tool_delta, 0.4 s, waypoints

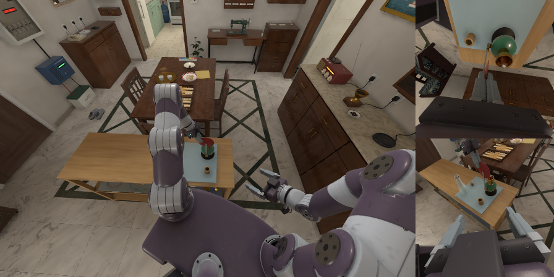R 219 620 227, -53 56 63, 75 -3 66, 94. L -47 727 524, 45 88 -13, 17 6 98, 6. Base. Camera 1007, 0 81 59, 100 0 0

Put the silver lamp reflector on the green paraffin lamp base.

R500500500 L503501510500500500494 B500500500
